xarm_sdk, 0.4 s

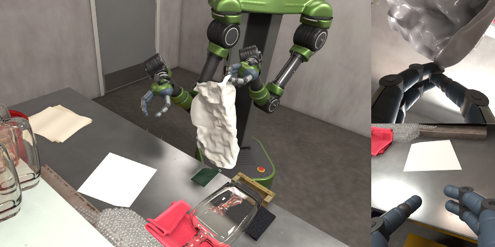R 462 -561 864, 77 -36 -52, -42 -91 0, 30, tips 0 -24 145, 12 23 147, -12 23 146. L 481 -281 1023, 64 -77 0, 74 62 -26, 0, tips 0 4 146, 12 -4 147, -12 -2 147. Camera 1350 -570 1403, -83 13 -55, 11 99 7
right.set_servo_cartesian([461.6, -560.9, 864.4, 179.8, -58.6, -24.8])
right.set_gripper_position(201)
right.move_thumb(0.0, -23.9, 145.2)
right.move_index(11.5, 22.6, 146.5)
right.move_middle(-11.5, 23.4, 146.4)
left.set_servo_cartesian([480.6, -281.0, 1022.8, -90.7, 74.8, -140.8])
left.set_gripper_position(0)
left.move_thumb(0.0, 4.1, 145.8)
left.move_index(11.5, -4.1, 146.9)
left.move_middle(-11.5, -2.5, 146.9)

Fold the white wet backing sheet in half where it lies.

right.set_servo_cartesian([461.6, -561.0, 864.4, 179.9, -58.6, -24.8])
right.move_index(11.5, 22.2, 146.5)
right.move_middle(-11.5, 23.3, 146.3)
left.set_servo_cartesian([480.5, -281.3, 1022.6, -90.5, 74.8, -140.6])
left.move_thumb(0.0, -20.2, 131.1)
left.move_index(11.5, 14.7, 137.1)
left.move_middle(-11.5, 17.0, 136.7)
